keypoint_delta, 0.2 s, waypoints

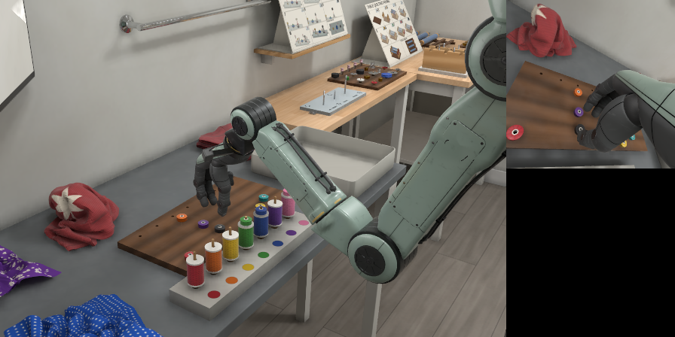R -79 604 1141, 1 100 -1, -55 1 83, 36, tips 19 28 149, 31 84 150, 8 84 150, -13 48 78. Base. Camera 701, 0 41 91, 100 -1 0

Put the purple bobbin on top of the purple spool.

R477528526489502504506500503t500500500i500500500m500501500r500500501 B500500500
